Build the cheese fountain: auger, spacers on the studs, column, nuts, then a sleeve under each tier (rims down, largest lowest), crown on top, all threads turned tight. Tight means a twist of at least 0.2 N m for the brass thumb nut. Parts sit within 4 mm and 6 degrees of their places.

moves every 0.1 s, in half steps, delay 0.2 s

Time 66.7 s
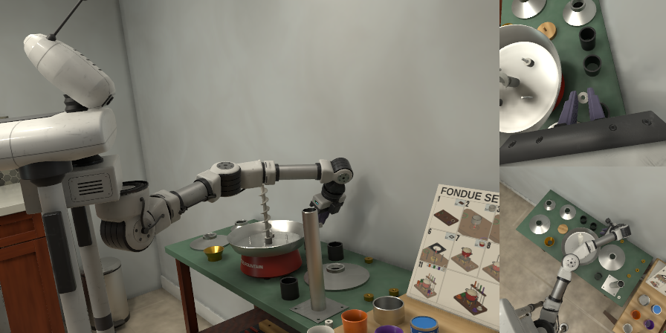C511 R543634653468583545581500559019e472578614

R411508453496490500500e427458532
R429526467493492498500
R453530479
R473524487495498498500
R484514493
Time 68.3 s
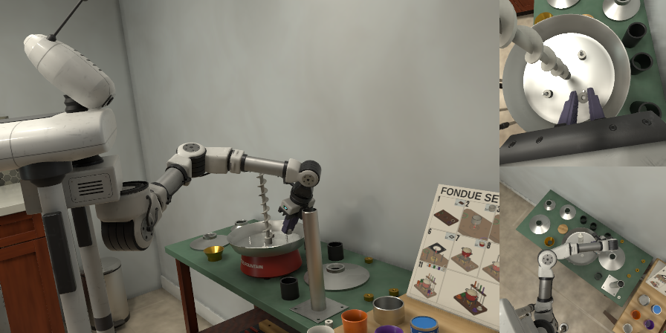C511 R516634640465585540576500565019e449565626

R498518505
R500524500
R500530500
R500530500
R500522500
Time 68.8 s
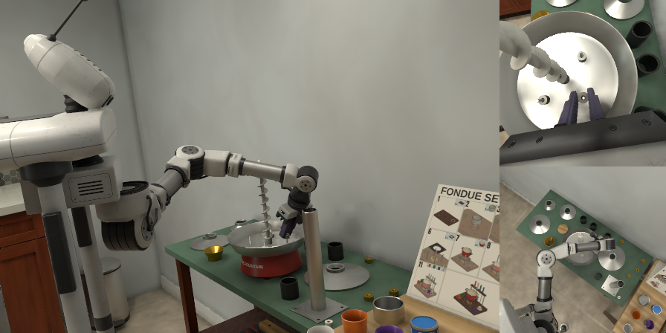C511 R514640642465585540576500565019e447567627

R500510500
hold
hold
R500504500500500500513
hold
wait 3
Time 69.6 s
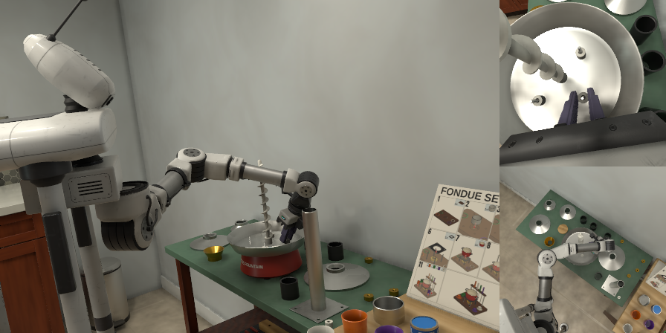C511 R514643642465585540576500565019e448569627

hold
hold
hold
R503492497
R504482494
R506468489
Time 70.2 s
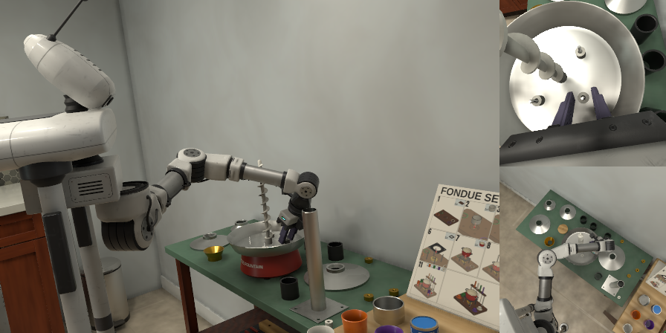C511 R514643642465585540576500565032e448569627

R509456484500502500503
R501450470500512500500
R489450455500522500500
R480460441503532501500
R474472433503538501500
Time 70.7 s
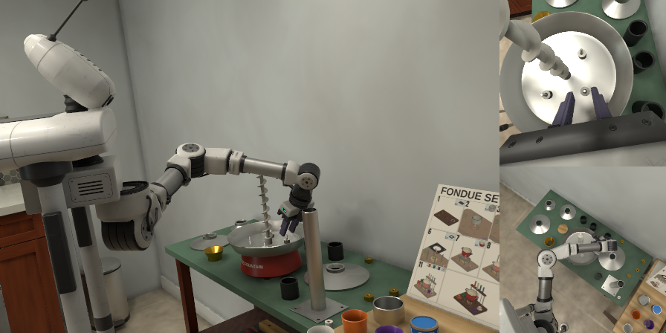C511 R516635638467585541578500563032e448564626

R472484427501542502500
R473492425501542502500
R474500422500542500500
R478508421500542500500e487512509
R481512417500542500500e499534513
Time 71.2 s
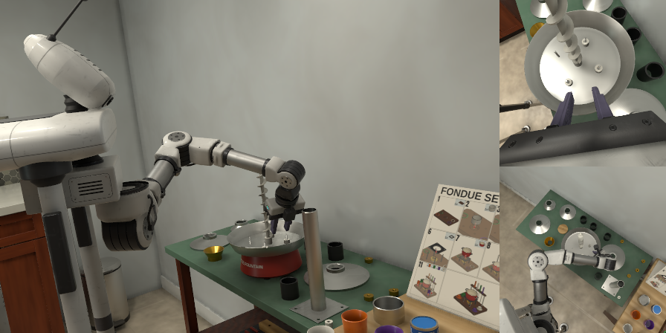C511 R509628620482584551595500533035e439554625

R487518415500540500500e511526506
R494522412500540500500e526512496
R498526411500540500500e539510489
R502530409500538500500
R508534409500538500500
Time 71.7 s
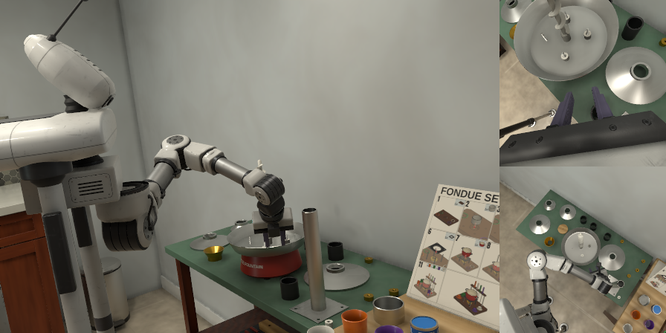C511 R505631598503584555600500495035e440558626

R515536411498538501500
R518538414498538501500
R522538417498540501500
R525538420498542501500
R528538423498544501500
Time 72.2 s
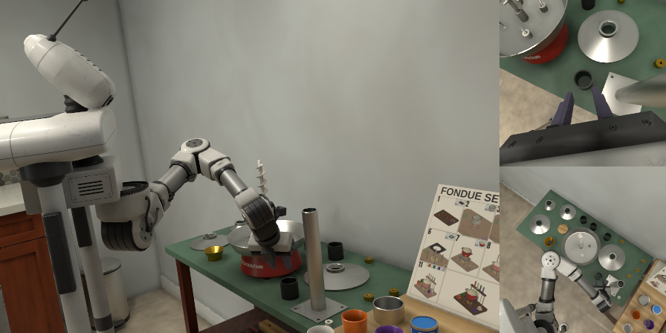C511 R507640574522584550592500460035e455562621

R530538428500546500500
R533534436500548500500
R534530444498550501500
R534526450498552501500
R535524457500556500500
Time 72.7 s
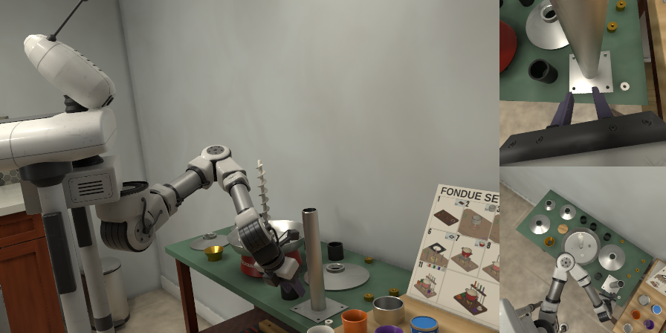C511 R515650554539584537568500427035e469568614

R534522461500556500500
R533520468498556501500e487498509
R529514474498552501500e483494511
R524512480500546500500e483494513
R520508486499536498500e487496509
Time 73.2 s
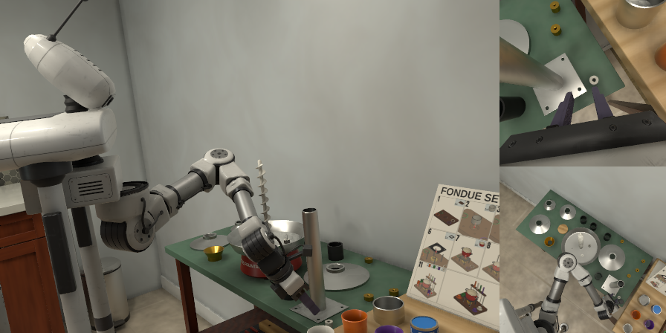C511 R524657543551585513525500403035e470570615

R516506492499526498500
R509504495500516500500
R503502497500510500500
hold
R500500500
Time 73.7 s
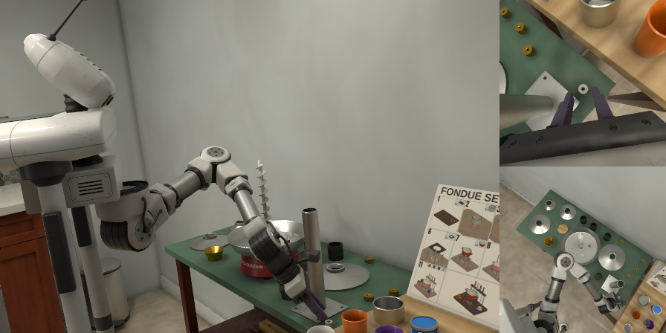C511 R529659539553585498495500400035e467568616

hold
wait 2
R506506500
R513512499
R519520499
R519526499498500501465
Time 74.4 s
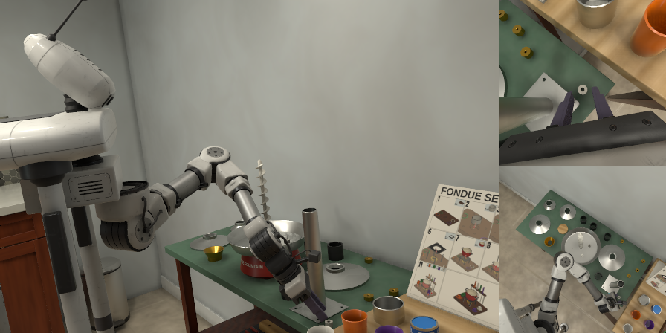C511 R529659539553585496493500400035e467569616

R513522499
R506514500500500500500
hold
hold
hold
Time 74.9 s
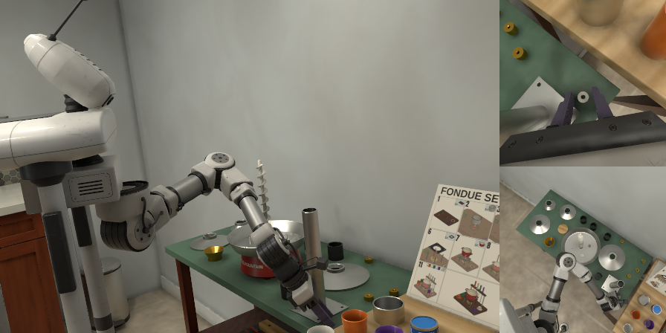C511 R533664539553585496493500400035e469573616

hold
hold
hold
hold
hold
Re496510506
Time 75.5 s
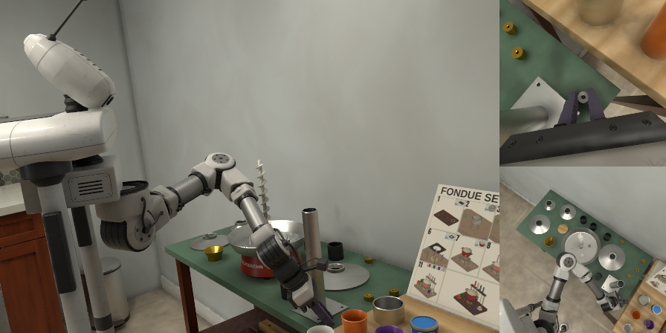C511 R533665539553585496493500400019e470574616

Re492538512
R501500502e481564524
Re478576526
Re480578521
Re480576514
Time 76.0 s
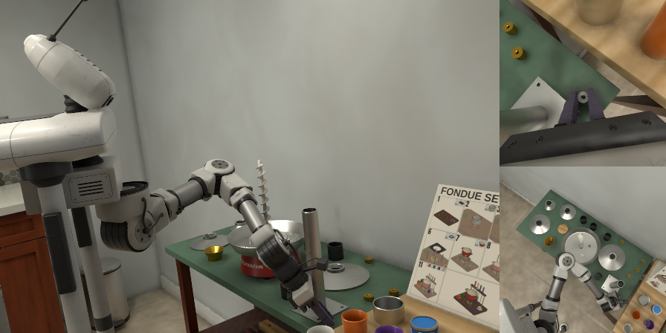C511 R533664539553585496493500400018e468581618

R501502502e478578510
Re477580507
Re477586500
R500498500e481570496
R500490500e490536497
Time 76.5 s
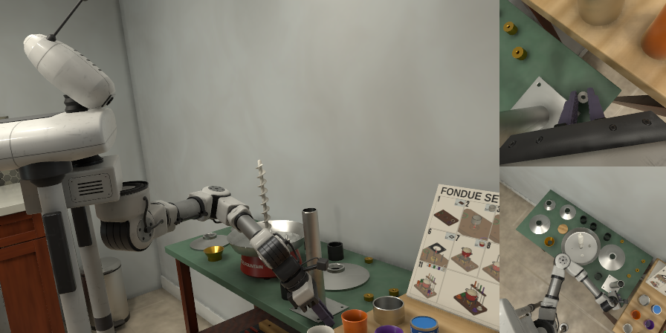C511 R533665539553585496493500400018e462601622

R497474499501500502500
R490452497
R480430497500504506500
R462416502500506511500
R448410516501508513500
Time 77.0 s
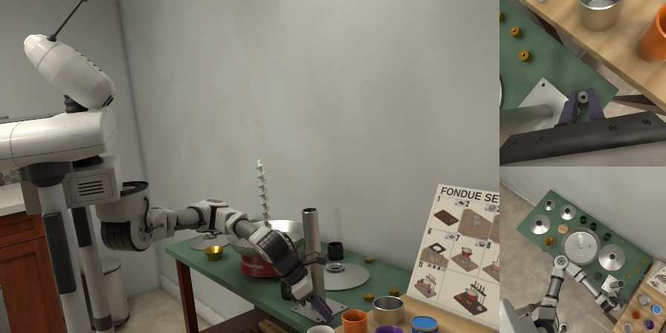C511 R532659539552585496493500400018e460608622

R440414540502510510500
R442424567501512508500
R448438588500512504500
R456450603500510500500
R464460612500506496500
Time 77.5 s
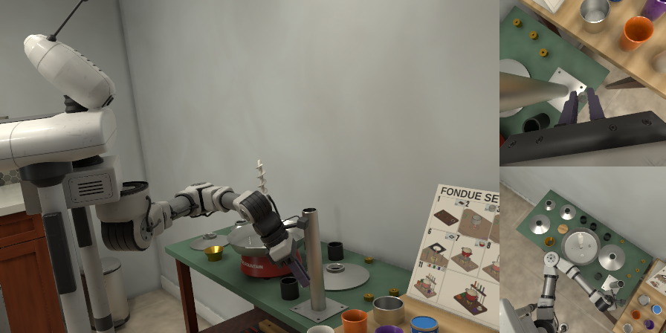C511 R519637547544589493485500401018e449595629

R468468617500504494500
R469474619498504494500
R468480622500502494500
R468486622500500494500
R468490622500498494500
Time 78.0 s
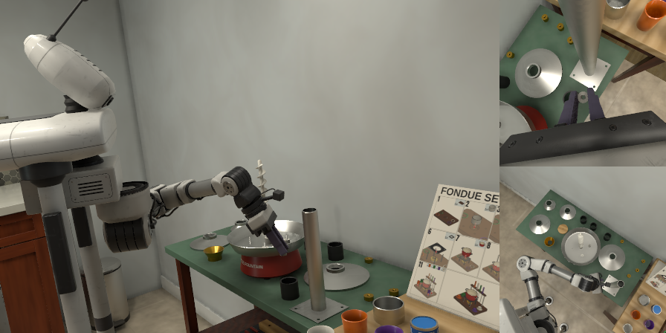C511 R510627576547588489479500402018e412596636

R465496621500494494500
R461502620500492496500e423534472
R455508618499488498500
R452514615499486498500
R451522611501484497500
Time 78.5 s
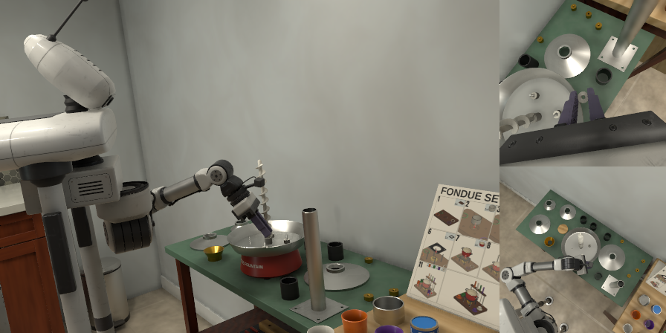C511 R501625608552585490482500402018e386605630

R450526605502482499500
R450526592501480502500
R455524577501480502500
R465520560501484502500
R473516542501490502500
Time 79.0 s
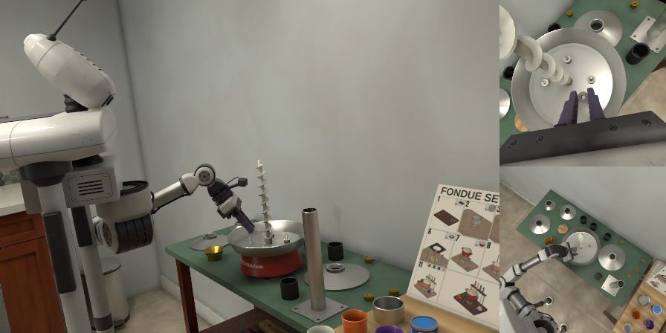C511 R488630636554584498496500400018e372611622

R483512524501494502500
R492506512500496500500
R498502505
R499500503500498500500
hold
